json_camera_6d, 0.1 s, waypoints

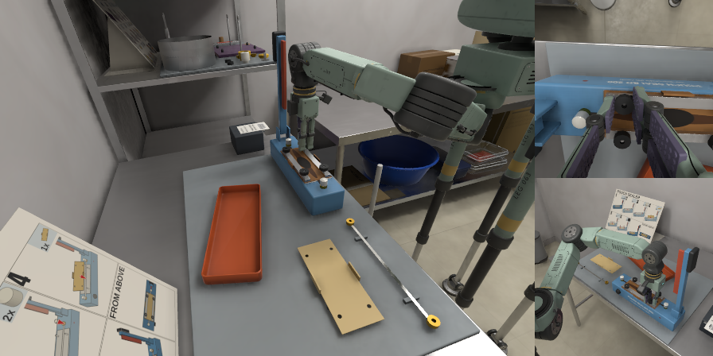R 113 -112 835, 6 83 55, 33 50 -80, 22. Base. Camera 1281, -6 -83 -55
{"arm": {"position": [0.113, -0.112, 0.835], "rotation": [0.943, -0.226, 0.242, 0.326, 0.505, -0.799], "gripper": 0.022}, "base": [0.000, 0.000, 0.000]}

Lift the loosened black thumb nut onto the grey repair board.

{"arm": {"position": [0.113, -0.114, 0.834], "rotation": [0.564, -0.481, 0.672, 0.824, 0.270, -0.498], "gripper": 0.000}, "base": [0.000, 0.000, 0.000]}
